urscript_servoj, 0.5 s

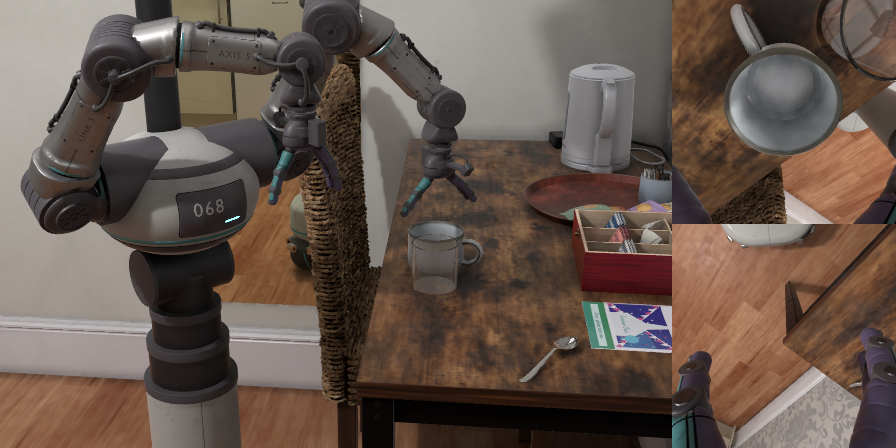R joints 151 -7 57 76 -20 -82 -32, 271 52 228, 0 0 -100, 0 100 0, 83, tips 0 -50 96, 8 49 97, -8 49 97. L joints 157 1 -53 124 26 -44 16, 199 363 107, 0 0 -100, -7 -100 0, 83, tips 0 69 83, 8 -68 84, -8 -68 84. Torso joints 176. Camera 1194 -589 600, -75 56 -35, 61 80 -2
servoj([2.6385, -0.1295, 0.9983, 1.3330, -0.3555, -1.4280, -0.5578]) # right
rq_move(0) # right
set_thumb([0.000, -0.050, 0.096]) # right
set_index([0.008, 0.049, 0.097]) # right
set_middle([-0.008, 0.049, 0.097]) # right
servoj([2.7330, 0.0102, -0.9193, 2.1620, 0.4620, -0.7747, 0.2799]) # left
rq_move(0) # left
set_thumb([0.000, 0.069, 0.083]) # left
set_index([0.008, -0.068, 0.084]) # left
set_middle([-0.008, -0.068, 0.084]) # left
set_torso([0.176])

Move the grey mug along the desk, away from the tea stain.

servoj([2.6604, 0.1210, -0.8644, 2.2166, 0.5369, -0.5889, 0.2770]) # left
set_thumb([0.000, 0.062, 0.088]) # left
set_index([0.008, -0.058, 0.090]) # left
set_middle([-0.008, -0.058, 0.090]) # left
